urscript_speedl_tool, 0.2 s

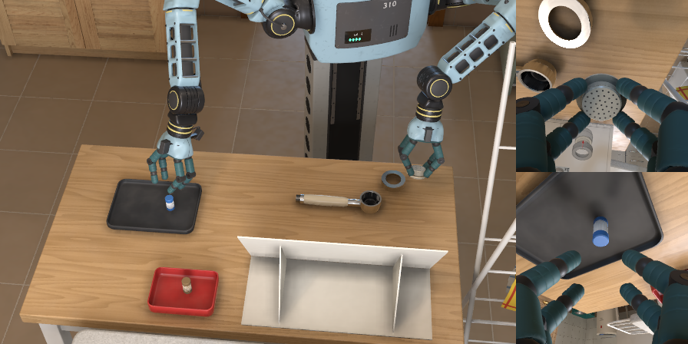R -267 1461 1332, -26 91 -33, 78 0 -63, 36, tips 19 -27 131, 19 26 131, -19 26 131, -19 -26 131. L 344 1461 1358, -11 93 -36, 99 9 -8, 25, tips 19 20 131, 19 -21 131, -19 -19 131, -19 19 131. Base. Camera 1562, -2 73 68, 100 3 0

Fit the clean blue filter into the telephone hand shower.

speedl(in_tool([-0.007, -0.006, 0.069, 0.00, 0.00, 0.00]), a=5) # right
rq_move(171) # right
set_thumb([0.000, 0.000, 0.000]) # right
set_index([0.000, 0.000, 0.000]) # right
set_middle([0.000, 0.000, 0.000]) # right
set_ring([0.000, 0.000, 0.000]) # right
speedl(in_tool([0.000, 0.000, 0.000, 0.00, 0.00, 0.00]), a=5) # left
rq_move(232) # left
set_thumb([0.000, 0.000, 0.000]) # left
set_index([0.000, 0.000, 0.000]) # left
set_middle([0.000, 0.000, 0.000]) # left
set_ring([0.000, 0.000, 0.000]) # left
set_base([0.000, 0.000, 0.00])
